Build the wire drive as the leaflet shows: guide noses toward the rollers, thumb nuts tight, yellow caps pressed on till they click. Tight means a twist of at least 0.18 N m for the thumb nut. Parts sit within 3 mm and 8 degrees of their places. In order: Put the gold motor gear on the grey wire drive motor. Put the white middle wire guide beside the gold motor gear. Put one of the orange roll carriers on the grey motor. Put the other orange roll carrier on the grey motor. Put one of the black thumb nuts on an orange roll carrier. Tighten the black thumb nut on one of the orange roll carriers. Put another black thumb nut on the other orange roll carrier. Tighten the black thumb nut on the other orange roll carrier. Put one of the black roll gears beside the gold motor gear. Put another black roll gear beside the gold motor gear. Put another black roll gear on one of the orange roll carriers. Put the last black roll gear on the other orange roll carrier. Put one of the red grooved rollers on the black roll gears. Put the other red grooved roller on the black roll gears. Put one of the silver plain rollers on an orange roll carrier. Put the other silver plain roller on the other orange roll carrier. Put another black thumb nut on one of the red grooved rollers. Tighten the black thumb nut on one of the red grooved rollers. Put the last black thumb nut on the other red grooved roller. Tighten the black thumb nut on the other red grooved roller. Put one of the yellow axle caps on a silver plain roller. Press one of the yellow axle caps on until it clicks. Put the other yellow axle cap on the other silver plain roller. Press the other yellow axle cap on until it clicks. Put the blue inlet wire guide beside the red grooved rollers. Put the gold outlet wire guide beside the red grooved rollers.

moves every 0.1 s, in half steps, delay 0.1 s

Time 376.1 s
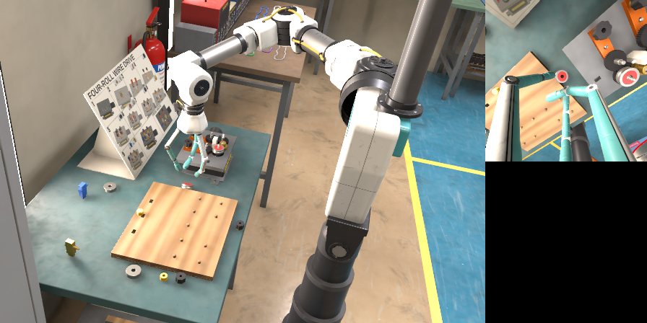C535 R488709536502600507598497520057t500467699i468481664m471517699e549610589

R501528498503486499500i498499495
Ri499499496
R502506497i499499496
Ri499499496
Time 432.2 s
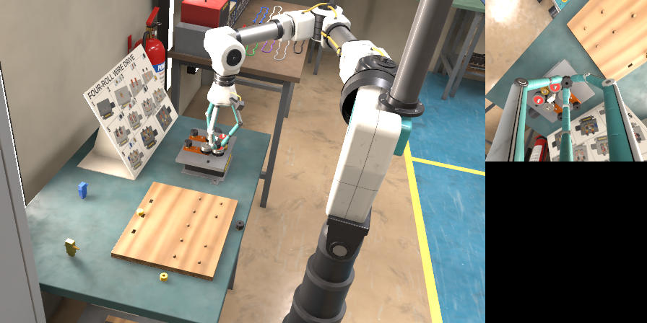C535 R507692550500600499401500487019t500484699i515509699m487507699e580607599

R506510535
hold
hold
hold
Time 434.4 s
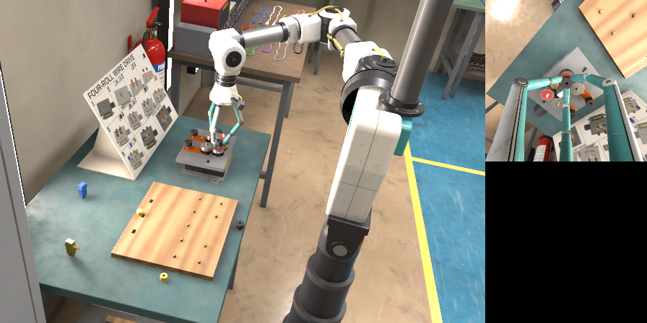C535 R508697559500600500401500488019t500485699i515508699m488508699e584609600

R500500496499546502500
R500500496500590500500
R500500496500626500500
R499500494500642500500e500500500
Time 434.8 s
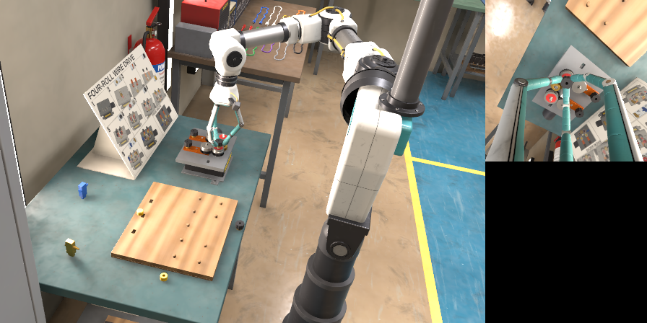C535 R508697559500600500401500516019t500485699i515508699m488507699e585609600

R500500496502646501500
R499500494502648501500
R498500496502648501500
R498500496500648500500e502500501
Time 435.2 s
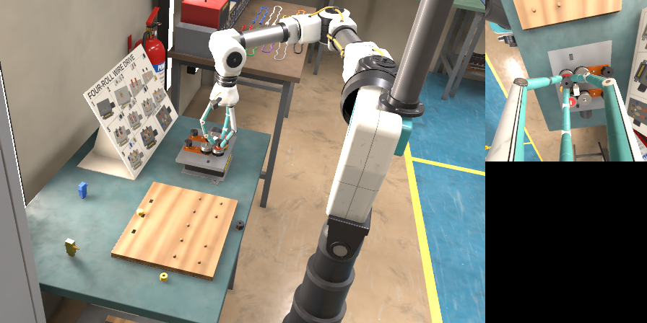C535 R508697559500600501444499583019t500484699i515508698m487507699e584609600

R499500497500648500500
R498500499500648500500
R498500499502648501500
R498502499502648501500
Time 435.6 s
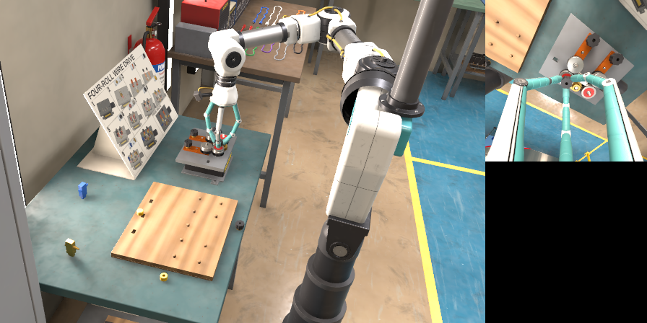C535 R508697559501600500523500597019t500485698i515508698m487507699e584609600

R498502499502648501500e506500502
R500500500502648501500
R500500500502648501500
R500502500500648500500
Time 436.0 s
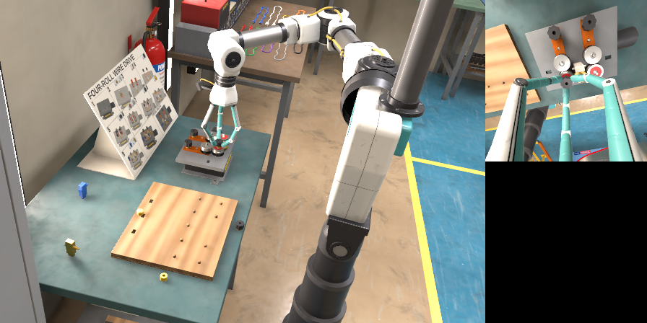C535 R508697558501600500587499549019t500485698i515508698m487507699e584609600

R502502501500648500500e504500500
R502502501500648500500
R502500501501648498500t501514496i478489492
R503502499501648498500
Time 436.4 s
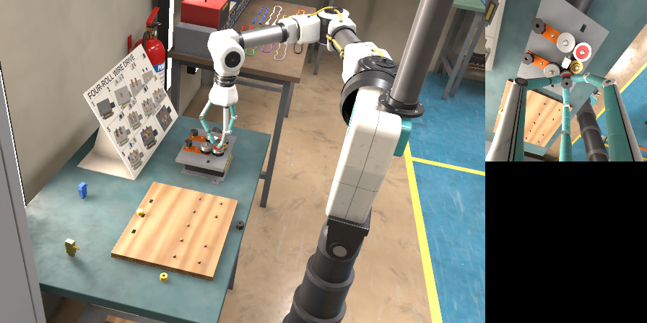C535 R507697558501600499591499459018t500485698i515509699m487507699e584609600

R503502499501648498500
R503502499502646501500e509502501
R504502498502648501500
R504502498500648500500
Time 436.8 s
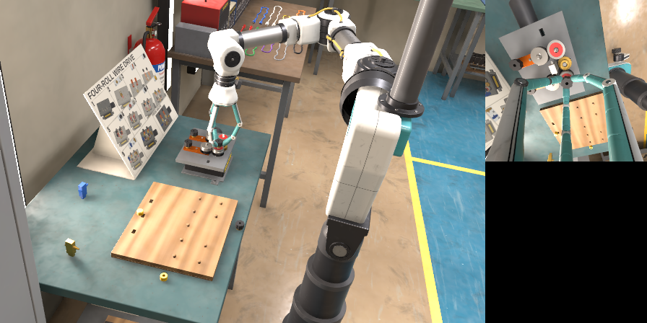C535 R507697559500600500532500405018t500485698i515509699m488508699e584610600

R504502498500648500500
R504502498500648500500e504500500
R504502498501648498500
R503502495500640500500
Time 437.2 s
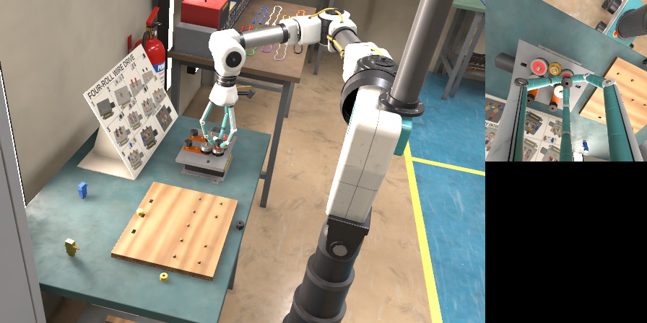C535 R507697559499600500461500408018t500485699i515509699m488508699e585610600

R503502495500602500500
hold
hold
hold
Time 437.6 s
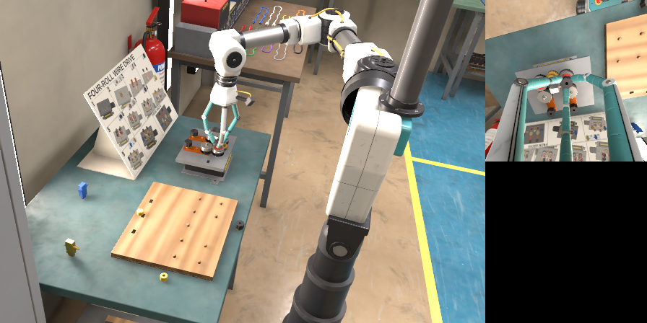C535 R507697559499600500419500441019t500485699i515508699m488507699e585610600

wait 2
R500500496t500507498i488494496m510495496
R500498496498494499500t500499500i500500501m500500501
R500498496498458499500i501500500m499501500
R502498497500416500500t500499500i501501500m499501500e504496500
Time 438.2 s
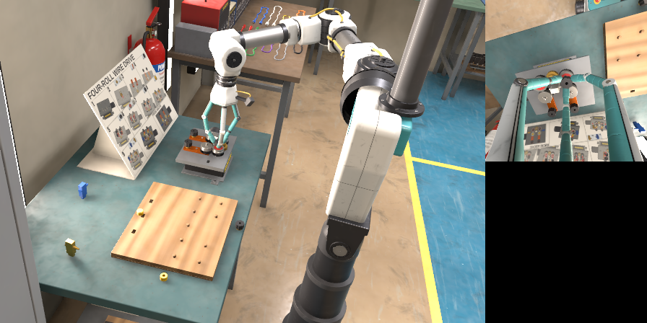C535 R507697559500600500420500440021t500483699i516509699m486508700e585610600

R502498497500382500500t500499500i502501500m499501500
R502498497502368501500t500498500i502501500m499502500
R502498497503364499500t500497500i503501500m498502500
R502498497503362499500i501500500
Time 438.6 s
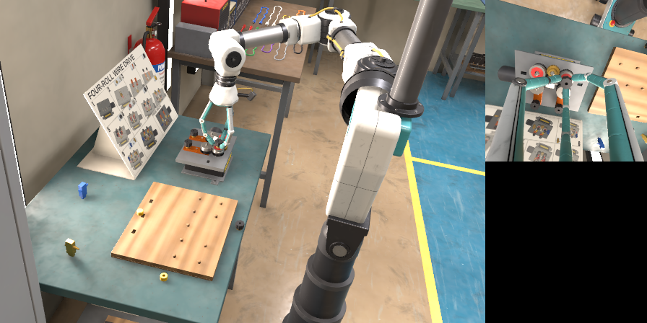C535 R507697559500600500470500405026t500481699i518510699m484509700e585610600

R502496497503362499500m497501500e506498502
R500496496500362500500t500499500i500501500m498501500
R502498497500362500500i500501500
R502498497500362500500t500499500
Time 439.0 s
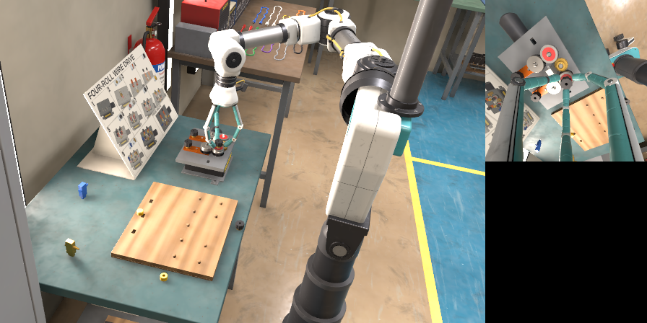C535 R507697559500600501537501407030t500479699i519510699m481511700e584610600

R501498498502362501500e506496502
R502498497502362501500
R501498498502362501500i501500500
R502498497501362498500
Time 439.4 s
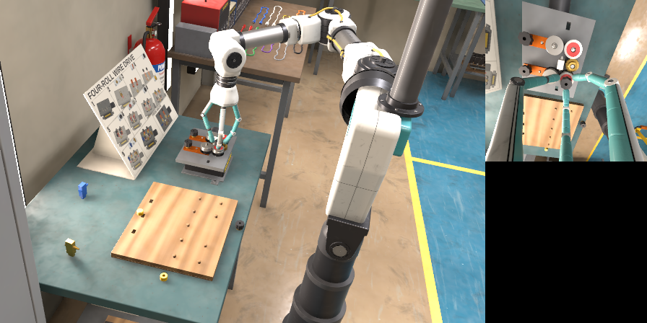C535 R507697559499600501592501460031t500478699i519511699m481511700e585609600

R501496498500362500500
R501498498500362500500e509500501
R501498498500362500500
R502498497502362501500
